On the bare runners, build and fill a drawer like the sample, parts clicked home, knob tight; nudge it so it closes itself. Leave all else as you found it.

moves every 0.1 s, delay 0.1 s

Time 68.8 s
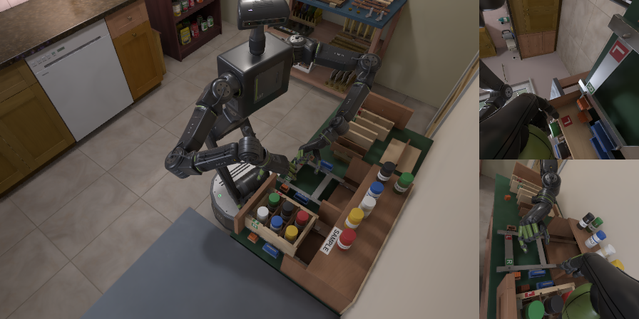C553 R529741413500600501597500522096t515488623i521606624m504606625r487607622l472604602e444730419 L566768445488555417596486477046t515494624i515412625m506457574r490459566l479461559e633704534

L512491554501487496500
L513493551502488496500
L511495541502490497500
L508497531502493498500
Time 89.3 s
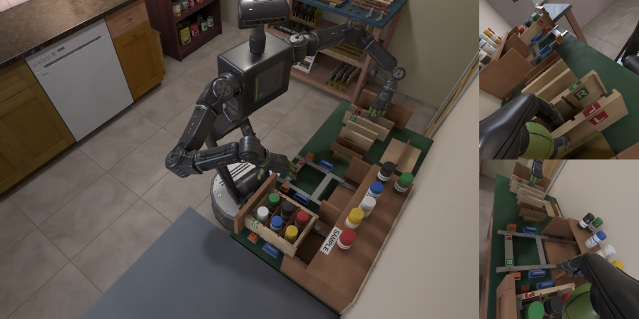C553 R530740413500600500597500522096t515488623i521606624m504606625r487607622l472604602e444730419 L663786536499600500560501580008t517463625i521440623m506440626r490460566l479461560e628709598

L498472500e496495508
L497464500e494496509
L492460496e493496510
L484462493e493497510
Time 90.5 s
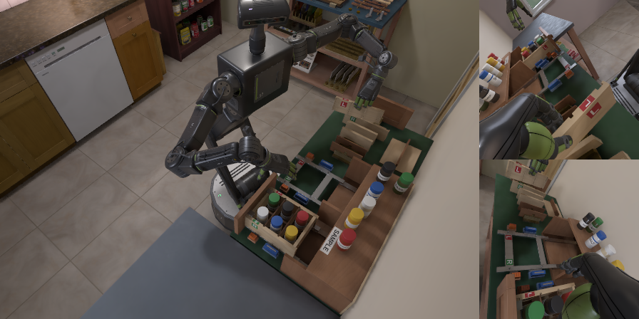C553 R530740413500600500597500522096t515488623i521606624m504606625r487607622l472604602e444730419 L630756519501600503564498577007t520463625i521439623m506442625r490460566l479461560e624706605

L457492470501502500500e512488477
L459495467500503500500e515484470
L462499464500502500500e516484463
L463503462501502500500e516483455
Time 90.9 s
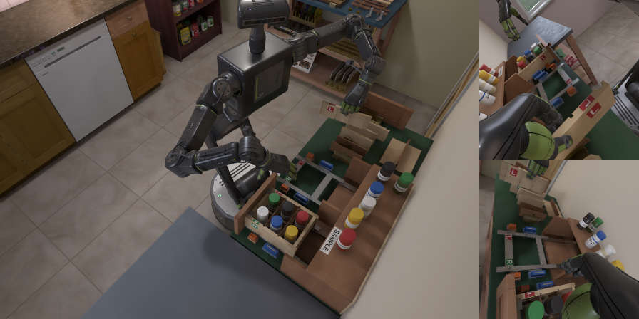C553 R530740413500600500597500522096t515488623i521606624m504606625r487607622l472604602e444730419 L613753506501600504567496574007t520463625i521439623m506443625r490460566l479461560e631700592

L467506460501502500500
L470509458500502500500
L473512457500502500500
L475514457500502499500e504493441
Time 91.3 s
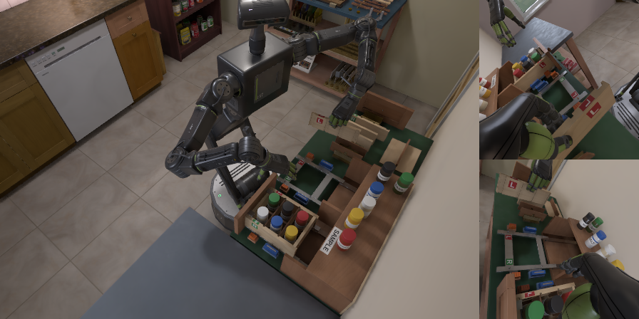C553 R530740413500600500597500522096t515488623i521606624m504606625r487607622l472604602e444730419 L599757488502600506569494572007t520463625i521439623m506443625r490460566l479461560e636695569

L476515456500502499500e500496441
L477516457500502500500e496501443
L480518461500502500500e493505448
L483519467
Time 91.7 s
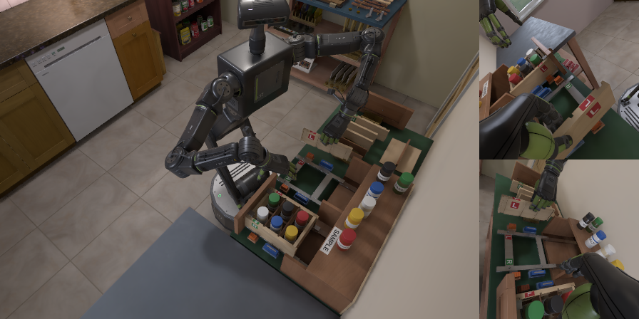C553 R529741413500600501597500522096t515488623i521606624m504606625r487607622l472604602e444730419 L588764469502600508571493570007t520463625i521439623m506443625r490460566l479461560e635694545

L490519481
L497517494
L502509501
hold
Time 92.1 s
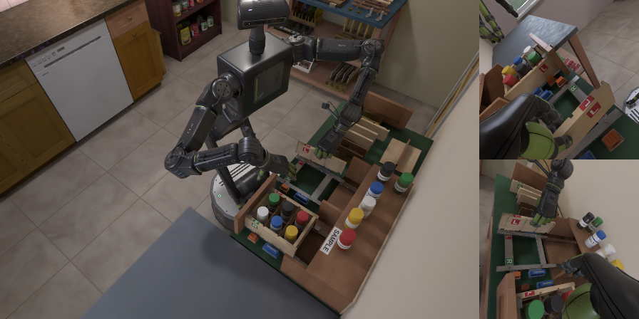C553 R529741413500600501597500522096t515488623i521606624m504606625r487607622l472604602e444730419 L585772462503600508572493569007t520463625i521439623m506443625r490460566l479461560e634698538

L501499502
L500499501
hold
hold
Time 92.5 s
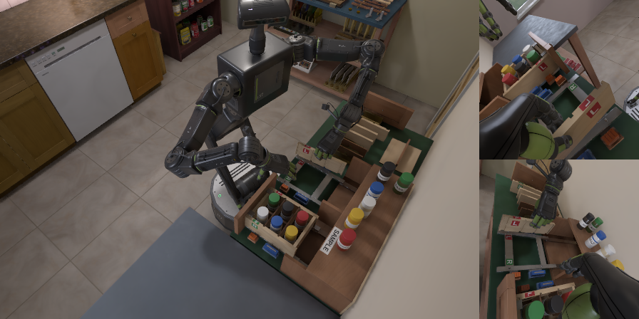C553 R529741413500600501597500522096t515488623i521606624m504606625r487607622l472604602e444730419 L585772462503600507572493570007t520463625i521439623m506443625r490460566l479461560e634698538

L501499502
hold
hold
hold
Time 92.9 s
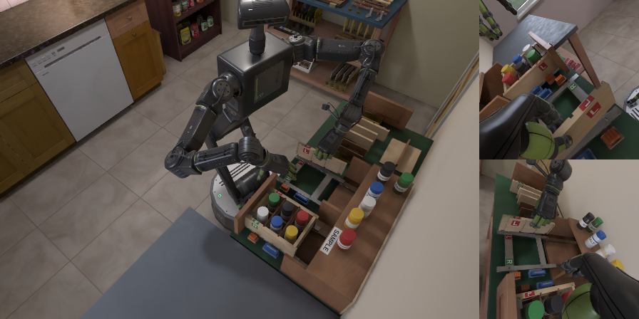C553 R529741413500600501597500522096t515488623i521606624m504606625r487607622l472604602e444730419 L585773462503600507572493570007t520463625i521439623m506443625r490460566l479461560e634698538

L500502502500503500500
L500505503500505499500
L499508503500506499500
L499508502500506500500
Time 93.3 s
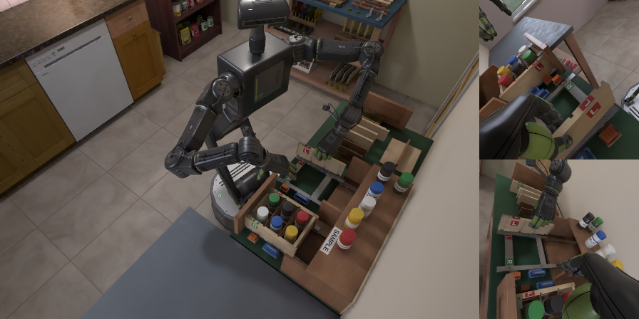C553 R529741413500600501597500522096t515488623i521606624m504606625r487607622l472604602e444730419 L585775462504600507576492565007t521463625i521439623m506443625r490460566l479461560e634700537

L499507501500504500500
L500506501
L500504501500498500500
L500503502500497500500
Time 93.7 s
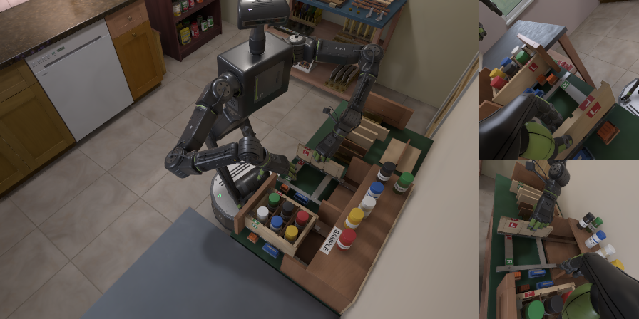C553 R529741413500600501597500522096t515488623i521606624m504606625r487607622l472604602e444730419 L585778462504600507577492563007t520463625i521439623m506443625r490460566l479461560e634703536

L500500502500498500500
Le499497498
hold
hold
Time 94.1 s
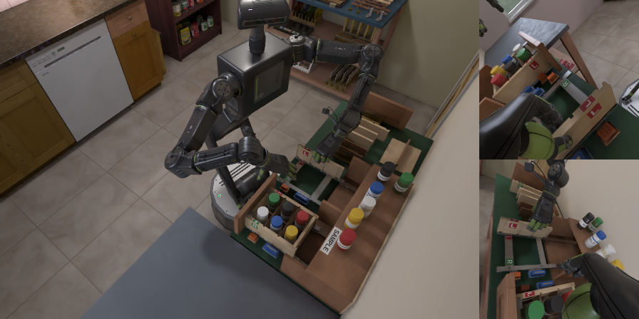C553 R529741413500600501597500522096t515488623i521606624m504606625r487607622l472604602e444730419 L585779462504600508576492564007t520463625i521439623m506442625r490460566l479461560e633702536

L500502501500499500500
L500506501
L500508502
L501512502
